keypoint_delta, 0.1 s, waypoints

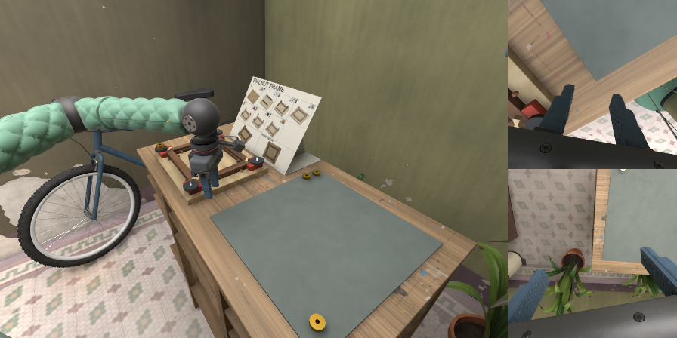R 320 37 247, 0 100 0, -77 0 64, 110. L -129 415 546, 0 100 0, -21 0 -98, 43. Base. Camera 519, -1 54 84, 100 3 0

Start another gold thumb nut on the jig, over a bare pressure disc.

R499500500500501500500501500 L562500422506500499497500501 B500500500
